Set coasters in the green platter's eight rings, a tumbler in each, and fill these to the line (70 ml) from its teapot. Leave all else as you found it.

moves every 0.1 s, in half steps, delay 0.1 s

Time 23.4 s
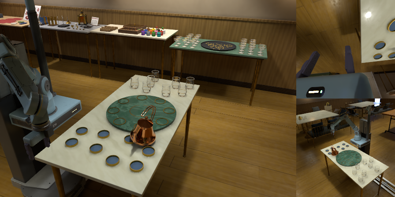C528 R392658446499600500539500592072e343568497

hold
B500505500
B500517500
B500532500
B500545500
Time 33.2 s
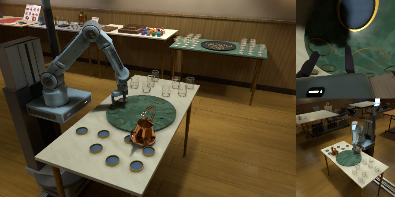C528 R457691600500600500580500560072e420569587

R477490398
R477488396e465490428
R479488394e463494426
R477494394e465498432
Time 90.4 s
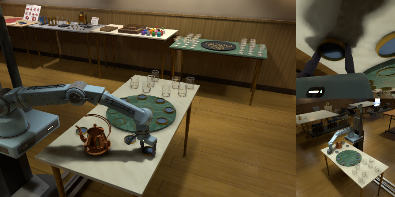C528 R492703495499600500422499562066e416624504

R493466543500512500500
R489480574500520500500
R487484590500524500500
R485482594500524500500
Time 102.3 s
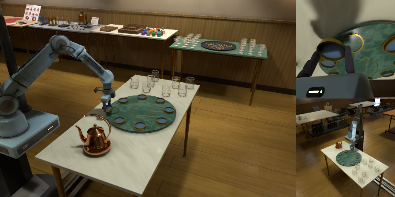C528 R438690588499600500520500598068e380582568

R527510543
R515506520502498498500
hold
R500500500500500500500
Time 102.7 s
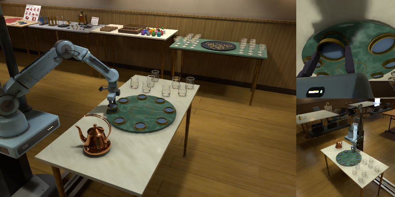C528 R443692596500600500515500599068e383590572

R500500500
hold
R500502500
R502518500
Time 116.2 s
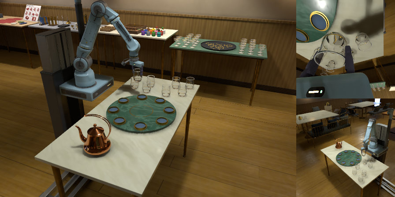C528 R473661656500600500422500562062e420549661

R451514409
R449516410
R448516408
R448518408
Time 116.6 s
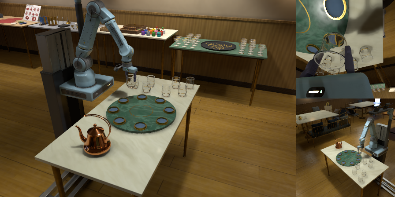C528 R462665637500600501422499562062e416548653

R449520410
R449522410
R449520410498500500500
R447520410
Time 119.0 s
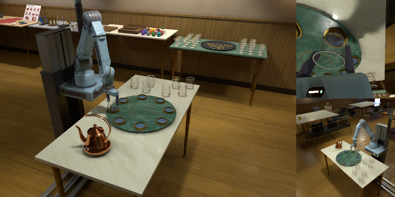C528 R434684594500600500422499562072e416559620

R500426504
R504414516
R513426543
R523448570
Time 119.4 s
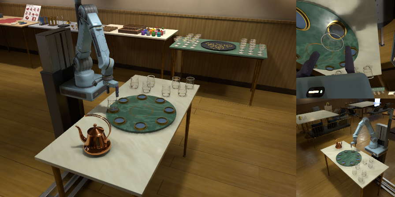C528 R435669597500600500422500562072e408551631

R529478587500500500500
R530502593
R532516597
R532518599
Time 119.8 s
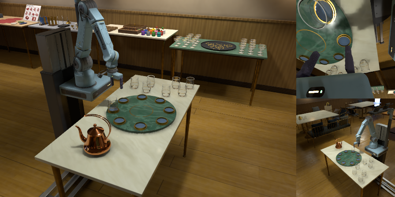C528 R441665615500600500422500562072e406546644

R530518597
R532518597
R532516599
R530516597502500500500
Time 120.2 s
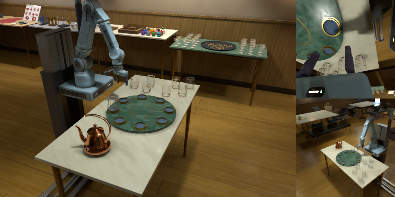C528 R448669636500600499422500562072e411546651

R530518597
R532518597
R532518597
R530516597e537512556
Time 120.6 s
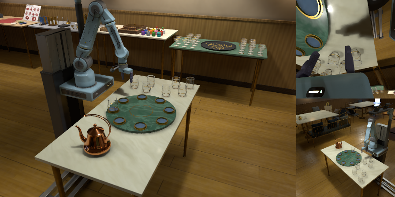C528 R455673657500600500422500562072e418548659

R530516597e536514560
R530518597e533518558
R529518591
R527514587
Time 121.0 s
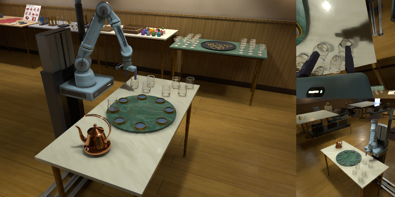C528 R461677678500600500422500562072e426551672

R520510568
R516508546
R509504521
hold
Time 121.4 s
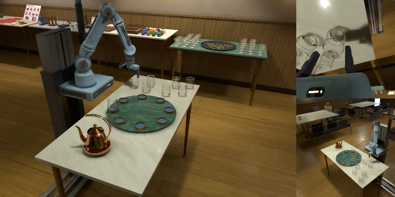C528 R466679691500600500422500562072e430554681

hold
hold
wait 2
R502514500
R506530501
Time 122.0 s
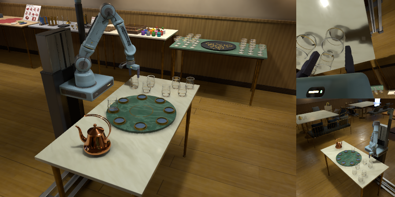C528 R466679691500600500422500562072e430555681

R506544501
R502546500
R500538498
R502528498
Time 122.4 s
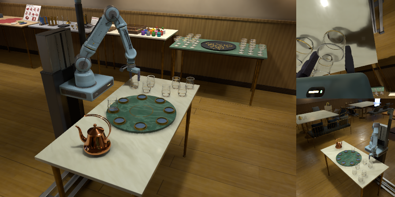C528 R467687691500600500422500562072e438560683

hold
R502504500
hold
R500500500500500500485
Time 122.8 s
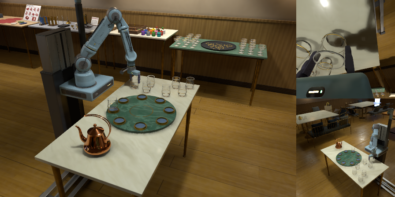C528 R467690691500600500422500562072e441562684

hold
hold
hold
hold
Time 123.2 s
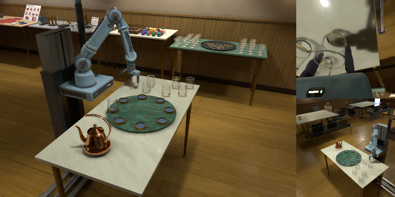C528 R467690691500600500422500562062e441562684

hold
R500500500500500500490
hold
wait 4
R500488496
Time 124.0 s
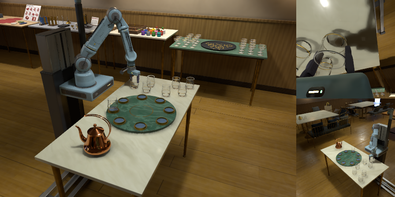C528 R467690691500600500422500562062e441562684

R501468488
R504454465
R504452431
R505460407
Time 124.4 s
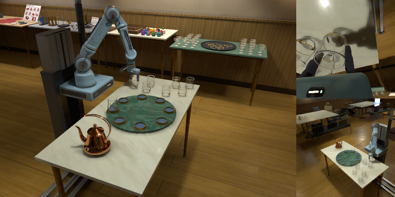C528 R467685688500600500422500562062e437558680

R505470397
R507480392
R507484392
R507484390
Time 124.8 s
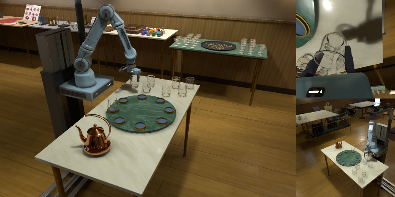C528 R468678666500600500422500562062e431554665

R507486390
R507488392
R507490392
R507490390
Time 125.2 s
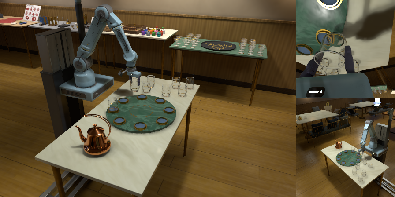C528 R470675643500600501422500562062e429554651

R507490390e496510452
R507492392
R507494392
R507496392
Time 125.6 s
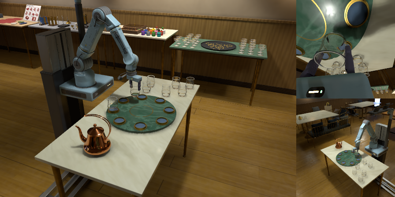C528 R471673619500600501422499562062e428556639

R509496394
R511498392
R513500392
R513502394
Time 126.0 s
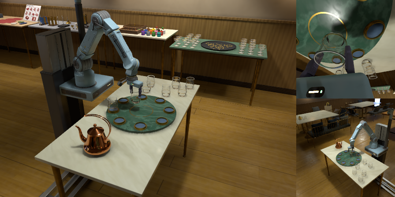C528 R473673596500600501422499562062e428561627

R517502391
R519504393
R519506395
R520506397
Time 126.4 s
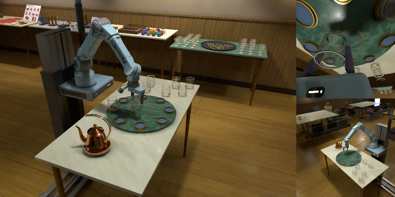C528 R476673573500600501422499562062e430570614

R520504399
R518504413
R515504438
R508502463
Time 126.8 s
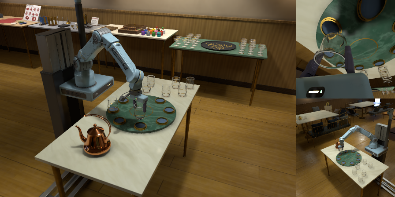C528 R480675552500600501422499562062e432582602

R502500486
hold
hold
R502500500
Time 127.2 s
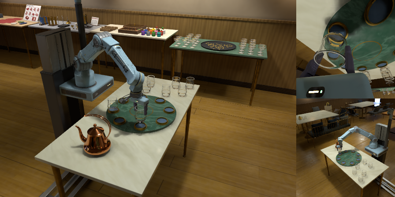C528 R481675547500600501422500562062e433586600

hold
hold
R496516500
R494532501
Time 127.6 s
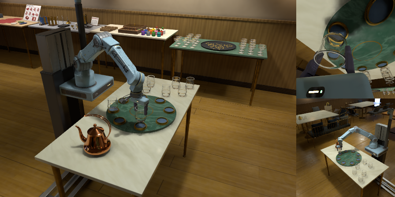C528 R482675547500600501422499562062e433586600

R494540499
R496538500
R498526500
R500518500500500500510
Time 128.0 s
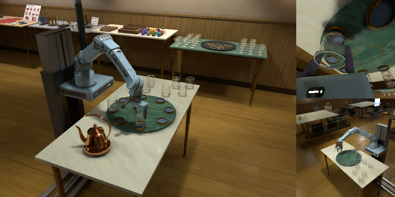C528 R480683547500600501422499562062e434589598

R498508500
hold
R498500502
R498496502
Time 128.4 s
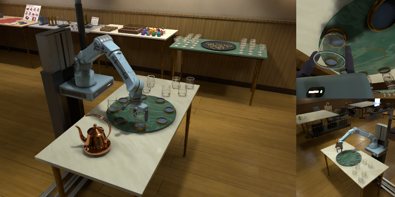C528 R480685547500600501422499562072e434590597

R500476500
R500450500
R503422506
R506410517
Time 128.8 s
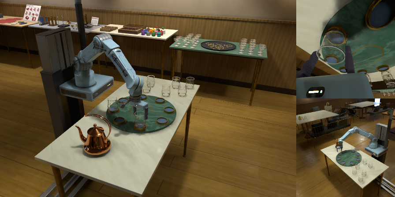C528 R480680547500600501422499562072e433587599

R520420544
R531442571
R539474588500500500500
R542498596e523470556
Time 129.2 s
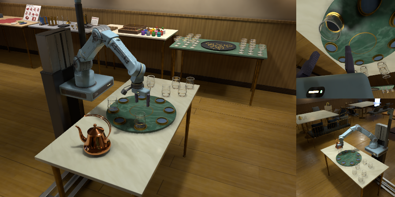C528 R484663556500600500422500562072e432577607

R542514600e527480553
R542516600e526486549
R542516598
R544516597
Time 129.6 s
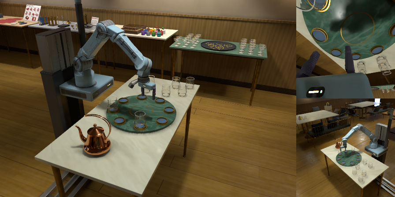C528 R493665577500600500422500562072e437572619

R542518600
R542518598
R542518596
R542518598
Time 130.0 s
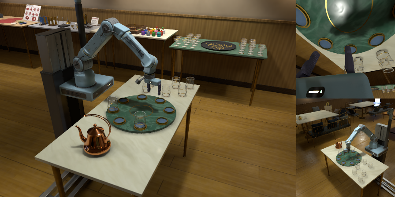C528 R502668598500600500422500562072e442571628

R540516598
R540516598
R542518598
R544518597
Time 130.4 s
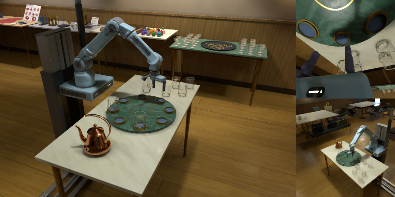C528 R511672619500600500422500562072e449572639

R542516598
R542516598
R542516596
R539516590
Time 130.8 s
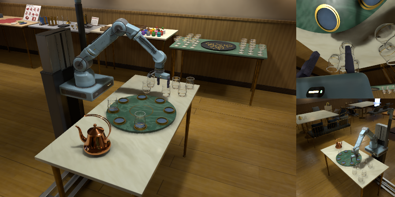C528 R520676640500600500422500562072e456576649

R529514569
R520508548
R509504523
R503500508
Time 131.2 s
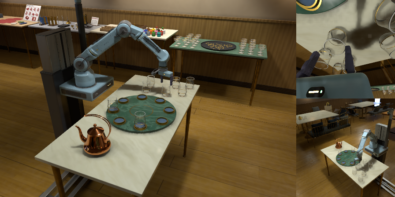C528 R527679655500600500422500562072e461580658

hold
hold
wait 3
R500500498
hold
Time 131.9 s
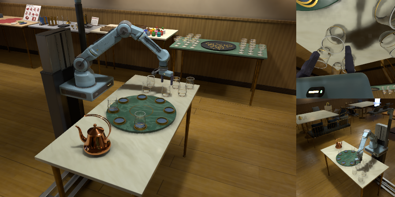C528 R528679656500600500422500562072e461580658

hold
hold
R498514498
R496530499
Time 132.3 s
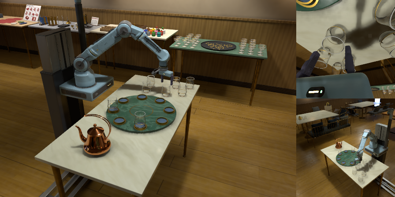C528 R528679656500600500422500562072e461580658

R498542498
R500546498
R502540498
R502528498
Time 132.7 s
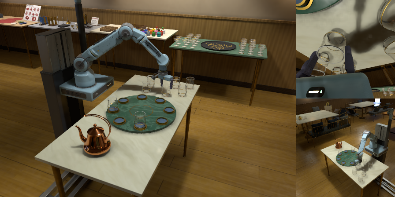C528 R527688656500600500422500562072e464584657

R502514500
hold
hold
R500500500500500500485
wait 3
